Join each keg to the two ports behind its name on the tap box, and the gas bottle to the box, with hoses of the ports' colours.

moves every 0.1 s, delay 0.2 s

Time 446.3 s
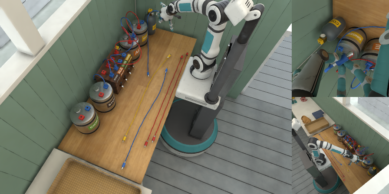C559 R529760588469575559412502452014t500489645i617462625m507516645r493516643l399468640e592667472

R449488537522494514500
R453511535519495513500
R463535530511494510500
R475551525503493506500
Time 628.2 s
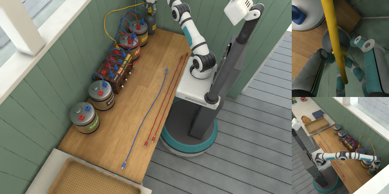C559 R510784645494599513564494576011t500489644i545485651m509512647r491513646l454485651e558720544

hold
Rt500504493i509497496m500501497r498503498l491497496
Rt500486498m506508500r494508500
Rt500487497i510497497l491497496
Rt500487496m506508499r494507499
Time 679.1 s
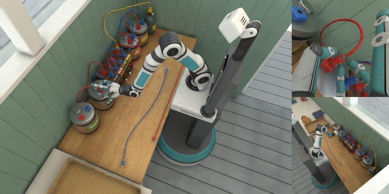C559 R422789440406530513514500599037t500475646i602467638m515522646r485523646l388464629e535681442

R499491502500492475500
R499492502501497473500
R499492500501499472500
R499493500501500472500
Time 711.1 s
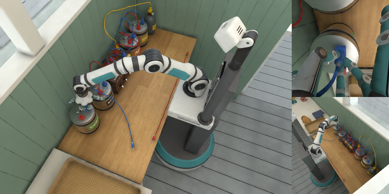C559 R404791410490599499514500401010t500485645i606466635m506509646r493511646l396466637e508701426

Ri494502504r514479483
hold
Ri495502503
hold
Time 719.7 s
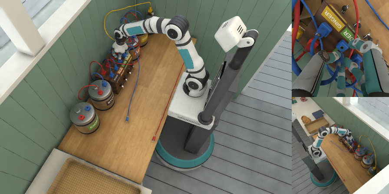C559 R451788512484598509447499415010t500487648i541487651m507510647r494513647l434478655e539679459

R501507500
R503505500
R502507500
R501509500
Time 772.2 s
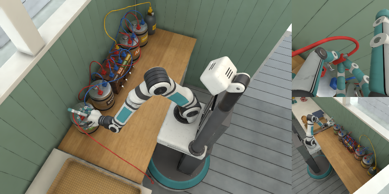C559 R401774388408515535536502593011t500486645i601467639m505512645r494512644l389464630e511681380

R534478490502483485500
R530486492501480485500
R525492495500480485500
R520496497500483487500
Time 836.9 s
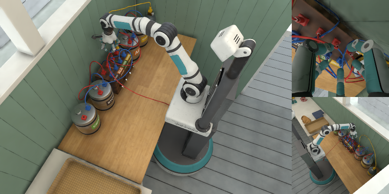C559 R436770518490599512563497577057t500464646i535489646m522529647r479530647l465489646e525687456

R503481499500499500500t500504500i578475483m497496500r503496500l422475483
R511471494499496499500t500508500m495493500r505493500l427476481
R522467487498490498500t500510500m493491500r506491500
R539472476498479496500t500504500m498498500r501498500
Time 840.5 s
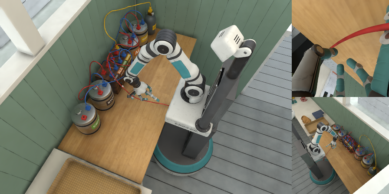C559 R500826445547588498524489597030t500477647i613464629m513518647r487519647l387463629e522683434

R491501473500489500500
R491501473499496500500
R491502473499499500500i500499500
R491502473
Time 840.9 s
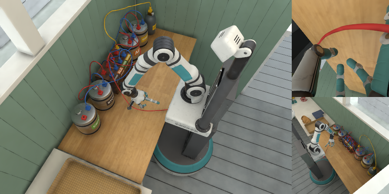C559 R495827434545588511499489599030t500477647i613464629m513518647r487519647l387463629e520684425

R490502473
R491502473
R491501472
R492501472
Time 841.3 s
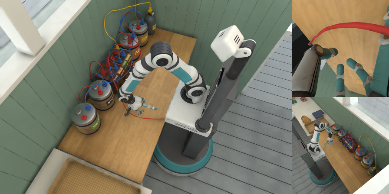C559 R491828422545589510498489599030t500477647i613463629m513518647r487519647l387463629e517687420

R492502473
R492502474
R494501477
R497500487
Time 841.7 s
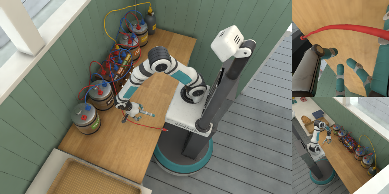C559 R487829410545589510499489599030t500477647i613463629m513518647r487519647l387463629e514689414

hold
Ri500501500
hold
R501499500
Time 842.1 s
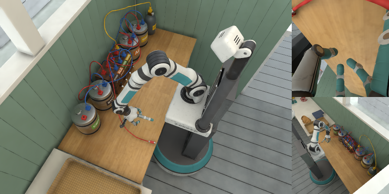C559 R485829405545589510498489599030t500477647i613463629m513518647r487519647l387463629e514690412

hold
hold
R495500494500498500500
R489501487500495500500
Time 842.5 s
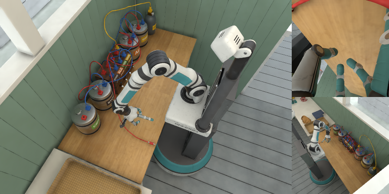C559 R485829405545589510498490599030t500477647i613464629m513518647r487519647l387463629e514690412

R484502482500493500500
R482502479500492501500i500499500
R481501478500493500500
R481501478500495500500
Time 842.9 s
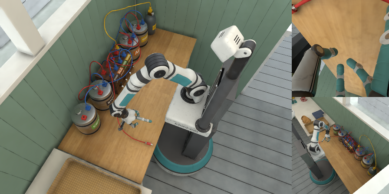C559 R481830401545588513492489599030t500477647i613464629m513518647r487519647l387463629e512693409

R481502479
R481502479
R482501480
R485501482
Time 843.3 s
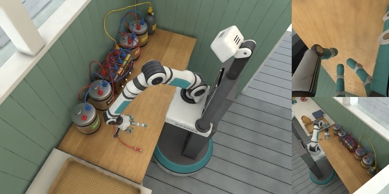C559 R471831390544588517485489598030t500477647i613463629m513518647r487519647l387463629e507700402

R492501489
hold
R501499501
hold
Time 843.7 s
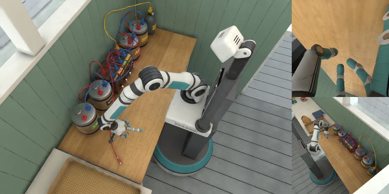C559 R465832384544588517485489598030t500477647i613463629m513518647r487519647l387463629e505704399

hold
hold
hold
R503489501
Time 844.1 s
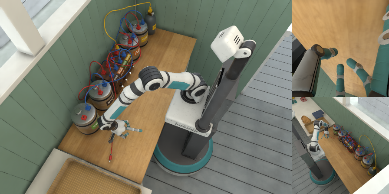C559 R465832384544588516485489598030t500477647i613463629m513518647r487519647l387463629e505703400

R504480501500501500500
R498474501
R491475501500501500500
R482487500
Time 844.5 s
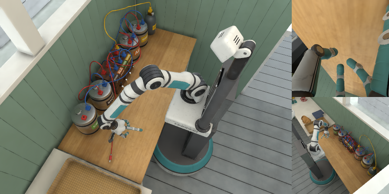C559 R466828384544589516485489598030t500477647i613463629m513518647r487519647l387463629e507701400

R478500499
R485504500
hold
hold
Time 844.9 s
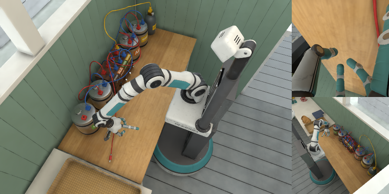C559 R459822384544588516486489599030t500477647i613463629m513518647r487519647l387463629e506702401

hold
hold
hold
R502506500
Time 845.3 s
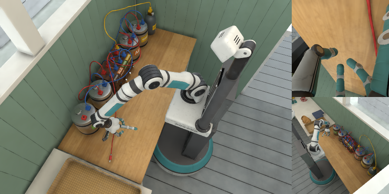C559 R458823384544588516486489598030t500477647i613463629m513518647r487519647l387463629e505703401

R503514500
R503520499
R504521499
R506520500
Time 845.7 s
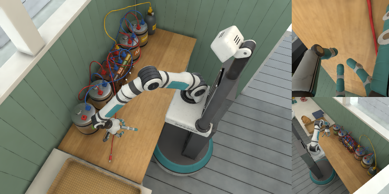C559 R458828384544588516486489598030t500477647i613463629m513518647r487519647l387463629e503706400

R507517501
R505510501
hold
R501499500
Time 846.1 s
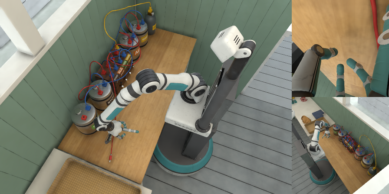C559 R460835384544588516486489598030t500477647i613463629m513518647r487519647l387463629e502708399

hold
R502499500500499500500
R509499501500498500500
R517499501500497500500
R523499501500495500500
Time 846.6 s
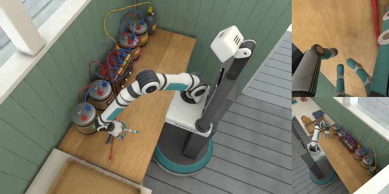C559 R460836384544588516485489598030t500477647i613463629m513518647r487519647l387463629e502708399

R527499500500494500500
R528499500500495500500
R528499501500495500500
R528499502500496500500
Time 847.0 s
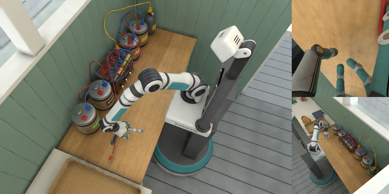C559 R470836384542589519479489597030t500477647i613463629m513518647r487519647l387463629e507703397

R528499502500497500500
R528499503
R527499504
R527499504
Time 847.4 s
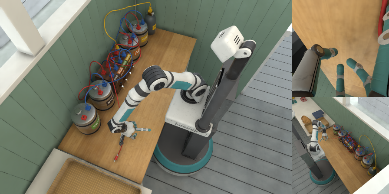C559 R481836384541589521474489596030t500477647i613463629m513518647r487519647l387463629e511697397

R528499504i500501500
R526499504
R523499503
R514499502
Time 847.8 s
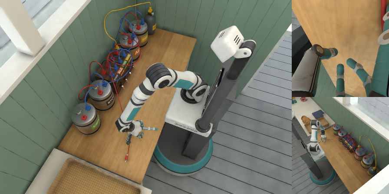C559 R493836386541589521474489596030t500477647i613464629m513518647r487519647l387463629e516693397

R506499501i500499500
hold
hold
hold
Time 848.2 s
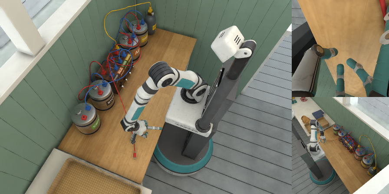C559 R497836386541589521474489596030t500477647i613464629m513518647r487519647l387463629e517692397

hold
hold
R500498501
R499491501
R497481502499500500500
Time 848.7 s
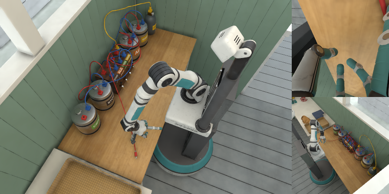C559 R497836386541588521474489596030t500477647i613463629m513518647r487519647l387463629e517692397

R494467502497497500500
R492459502495493499500
R493467497491482498500
R495481492487471497500
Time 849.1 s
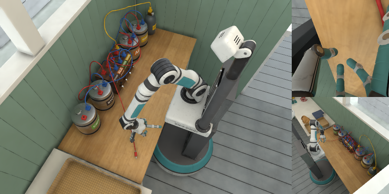C559 R495826387541589520471492595030t500477647i613463629m513518647r487519647l387463629e524685401

R496491488485465496500
R497493488485464497500
R497494489485464497500
R498495490485464497500
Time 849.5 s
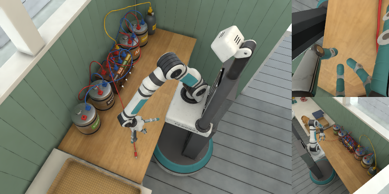C559 R492818383537591519434511575030t500477647i613463629m513518647r487519647l387463629e528682401

R498496489486464497500
R498495489487464498500
R497495489487463498500
R497496489488463498500
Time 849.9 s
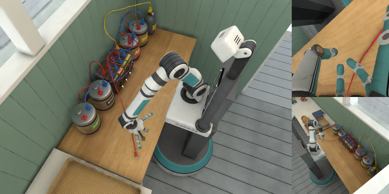C559 R491817379531593518409524534030t500477647i613463629m513518647r487519647l387463629e530681401

R498496489488463498500
R498496489489463498500
R498497489489463498500
R497497489489463499500
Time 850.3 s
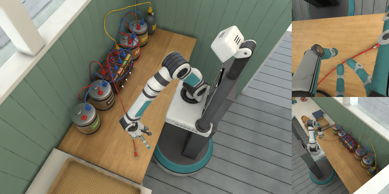C559 R489815374525596516407528477030t500477647i613463629m513518647r487519647l387463629e533680400

R498497489490462499500
R498496489491462499500
R498497489491462499500
R498497489491462500500
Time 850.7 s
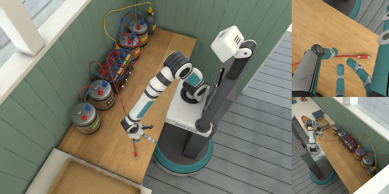C559 R488814368518598513439521423030t500477647i613463629m513518647r487519647l387463629e535679400

R498498489492462500500
R498498489493462500500
R498498489493462501500
R498498488493462501500
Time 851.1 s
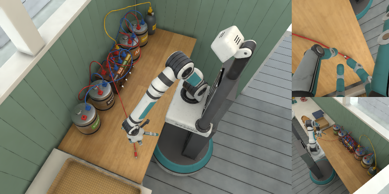C559 R486813364513599509483512402030t500477647i613463629m513518647r487519647l387463629e536678399

R498498489494462501500
R497498489494462502500
R498498489495462502500
R498499488495461502500
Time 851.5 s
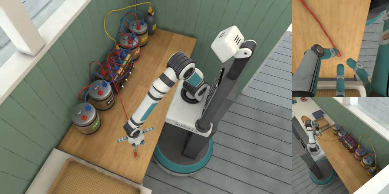C559 R484813358507600505545502411030t500477647i613463629m513518647r487519647l387463629e538678398

R498500488496461503500
R498500489496462503500
R498500489497462503500
R498502488497462504500
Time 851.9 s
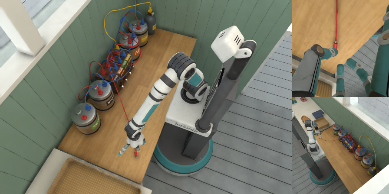C559 R483813352501600501586500449030t500477647i613463629m513518647r487519647l387463629e538678397

R499508489497463504500
R499515491498467504500
R499523495499480502500
R500525498
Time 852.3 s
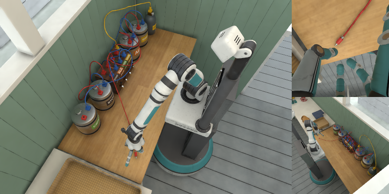C559 R482815347497600497600503501030t500477647i613463629m513518647r487519647l387463629e537680395

R501517501
hold
hold
hold
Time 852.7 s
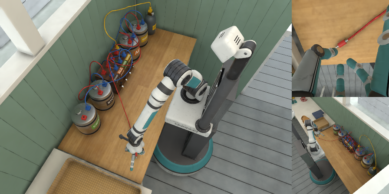C559 R482824346496600496599504513030t500477647i613463629m513518647r487519647l387463629e534683392

hold
hold
R499514503497500499500
R498529505495499497500
R499538506496499496500
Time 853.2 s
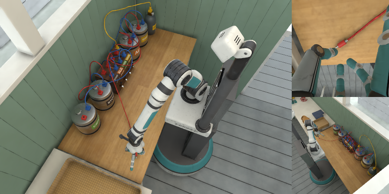C559 R482824346496600496599504512030t500477647i613463629m513518647r487519647l387463629e534683392

R499536504497500497500
R500532503498500499500
R501526501
R502515501
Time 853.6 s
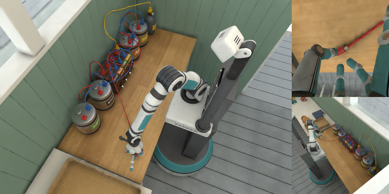C559 R481838348501600491599500513030t500477647i613463629m513518647r487519647l387463629e525690388

hold
hold
hold
R500500500t500504500m499499501r502497500
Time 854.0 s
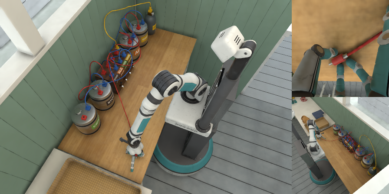C559 R481845348501599490599500513029t500477647i613463629m513517646r487519647l387463629e521694386

Rt500505500m498498501r503496500
Rt500505500m498497501r503496500
Rt500505500m498497501r503495500
Rt500505500m498497501r503495500
Rt500501500m498497501r503495500
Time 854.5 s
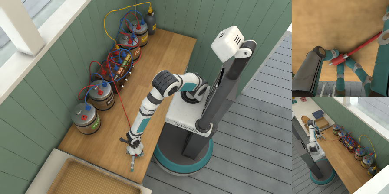C559 R481845348501599490599500513021t500482647i613463629m511515646r489515647l387463629e521694386

Rt500514492i498501501m494491494r508489493l502501502
Rt500527480i496501504m487481484r515480482l506502505
Rt500536469i494502505m482474475r519473473
Ri494502505m483475477r517474475l506502505
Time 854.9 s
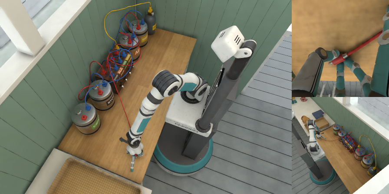C559 R481845348501599490599500513015t500484647i611464630m509513646r491513647l388463630e521695386

Ri493502506m485475479r515473477l506502505
Ri495502504m486475479r514473477l506502505
Rt500534472i497501502l506502504
Rl506502504
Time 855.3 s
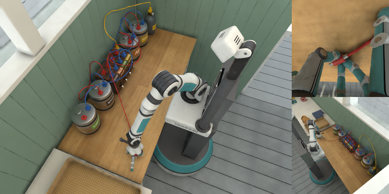C559 R481845348501599490599501513012t500486645i603466638m506512644r494512645l395466636e521695386

Rr514472477l506502504
Rl489497491
Rl489497491
hold
